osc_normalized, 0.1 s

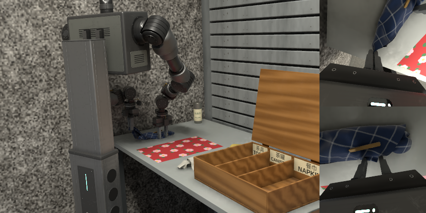R 448 8 15, 3 4 -100, 94 -35 1, 34. L 323 141 81, -2 1 -100, -23 -97 -1, 2. Base. Camera -1255 -1229 639, 79 58 -21, 58 -81 -6

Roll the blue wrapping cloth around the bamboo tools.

[0.000, 0.000, 0.000, 0.000, 0.000, 0.000, 0.38, 0.000, 0.000, 0.000, 0.000, 0.000, 0.000, 1.00, 0.000, 0.000, 0.000]
